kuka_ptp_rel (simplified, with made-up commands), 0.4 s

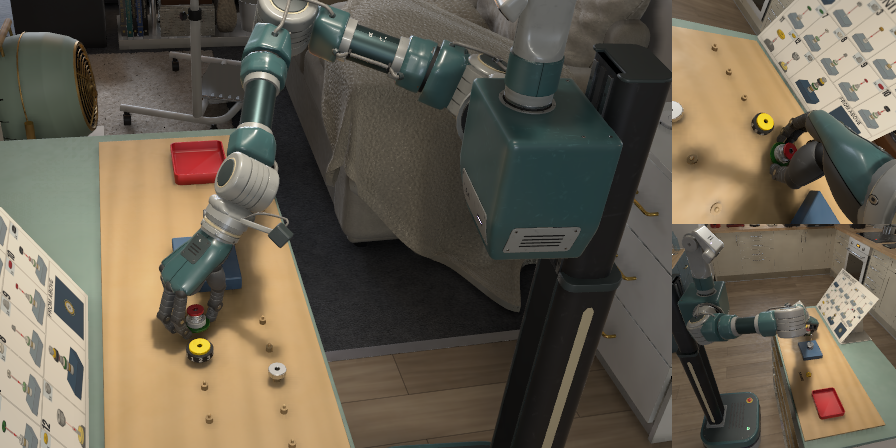R joints 106 20 -118 105 -118 43 -113, 527 90 28, -1 0 -100, 82 58 0, 33, tips 15 21 124, 24 69 125, 6 70 126, -10 42 58, -21 41 53. Torso joints 634. Base. Camera 504 1054 894, -14 -80 -58, -99 13 7

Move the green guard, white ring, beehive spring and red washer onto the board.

PTP_REL {A1 -0.29, A2 -0.07, A3 -0.06, A4 -0.12, A5 -0.35, A6 -0.05, A7 0.16}
GRIP(40.7)
SET_thumb({thumb_x -0.1, thumb_y -6.1, thumb_z 0.1})
SET_index({index_x 0.1, index_y 6.0, index_z 0.1})
SET_middle({middle_x 0.0, middle_y 6.3, middle_z 0.3})
